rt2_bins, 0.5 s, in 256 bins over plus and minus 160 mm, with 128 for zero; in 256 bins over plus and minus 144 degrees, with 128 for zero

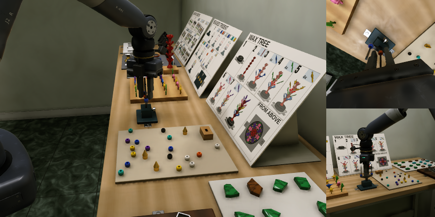R 572 64 87, 0 -1 -100, 39 -92 0, 24. Base. Camera 102 -608 420, 57 70 -43, 77 -63 -1

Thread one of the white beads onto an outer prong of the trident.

0 128 124 185 128 128 128 199 128 128 128
